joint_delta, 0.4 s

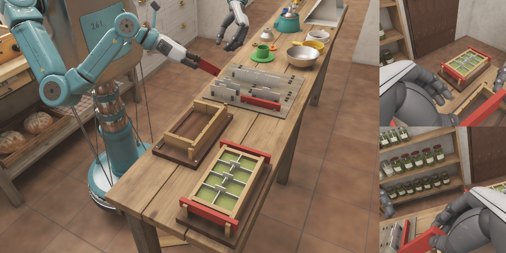R joints 45 16 -39 115 27 -80 94, 518 10 1063, 12 78 -62, 94 -29 -19, 7, tips 15 36 125, 25 57 126, 6 58 125. L joints 97 46 -94 87 112 -46 33, 554 125 1077, -30 -57 -77, -95 27 16, 25, tips 15 -27 125, 24 -67 126, 7 -67 125. Torso joints 343. Base. Camera 1035 -645 1479, -50 59 -63, 79 61 -6

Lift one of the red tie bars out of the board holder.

R501498499494499503499493t502518494i497488496m500492496 L497497502492504498493501t500500500i500500500m500500500 B461464563
